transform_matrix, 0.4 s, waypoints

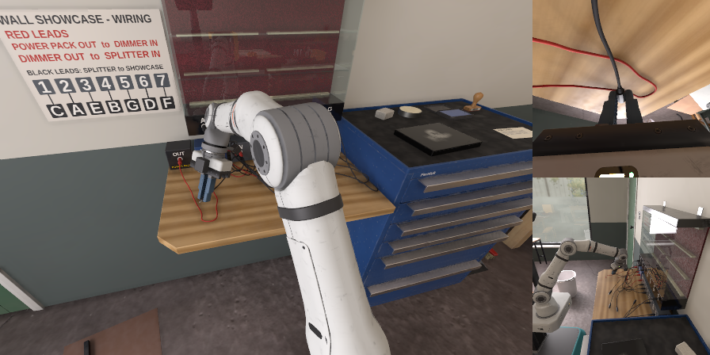R 541 260 37, -34 29 -89, -65 -76 0, 11. Base. Camera 11 141 480, 80 -9 -59, -11 -99 0
matrix: 0.683 -0.646 -0.341 0.541 -0.577 -0.763 0.291 0.260 -0.448 -0.002 -0.894 0.037; gripper: 0.011
base: 0.000 0.000 0.000

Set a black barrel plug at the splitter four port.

matrix: 0.374 -0.907 -0.192 0.524 -0.806 -0.420 0.417 0.225 -0.459 -0.001 -0.888 0.089; gripper: 0.000
base: -0.001 0.000 0.000
